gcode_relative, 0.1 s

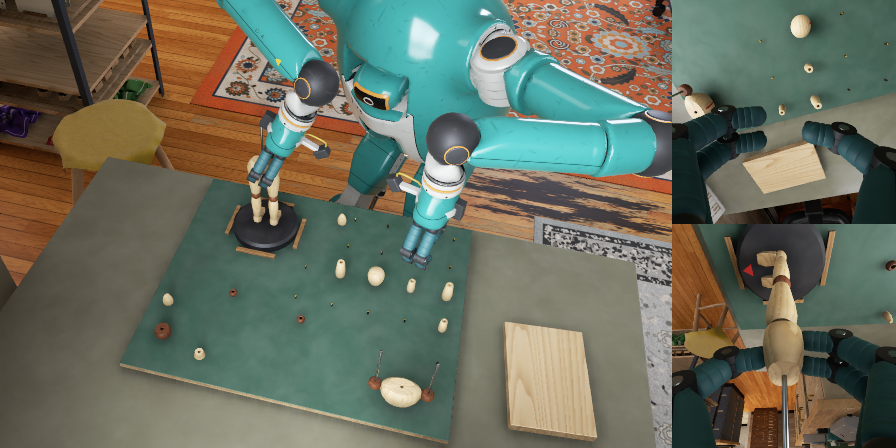R 468 2 173, 21 -36 -91, 86 51 0, 23, tips 0 -21 127, 12 19 130, -12 20 129. L 420 341 195, 1 1 -100, -98 -18 -1, 28, tips 0 23 129, 12 -22 131, -12 -22 131. Base. Camera 1025 646 990, -51 -42 -75, -68 73 5

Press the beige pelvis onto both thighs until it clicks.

T1 G91 G1 X-0.1 Y0.0 Z-0.7 A0.0 B0.0 C0.0 S8.1
T1 M100 (index) 0.0 -1.0 -1.5
T1 M100 (middle) 0.0 1.3 0.9
T2 G91 G1 X0.0 Y0.0 Z0.0 A0.0 B0.0 C0.0 S27.4
